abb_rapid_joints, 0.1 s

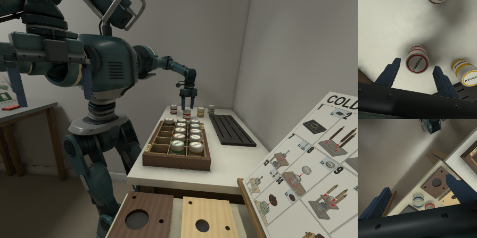R joints 120 93 -88 133 -68 114 -120, 258 -361 263, -1 0 -100, 26 97 0, 110. L joints 81 100 -94 135 83 -80 12, 267 382 83, 0 0 -100, 40 92 0, 66. Torso joints 425. Base. Camera 649 -575 347, -39 86 -32, 90 43 5
T_ROB_R: MoveAbsJ [119.6,92.6,-87.6,132.9,-67.7,114.0,-119.9], vmax, fine, tool0;
T_ROB_R: g_MoveTo 110.0;
T_ROB_L: MoveAbsJ [81.5,100.2,-93.7,134.9,82.7,-80.4,11.9], vmax, fine, tool0;
T_ROB_L: g_MoveTo 65.7;
Set_torso [424.7];
Set_base [0.0,0.0,0.0];

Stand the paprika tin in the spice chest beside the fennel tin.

T_ROB_L: MoveAbsJ [79.6,99.4,-95.3,134.3,80.4,-77.7,12.5], vmax, fine, tool0;
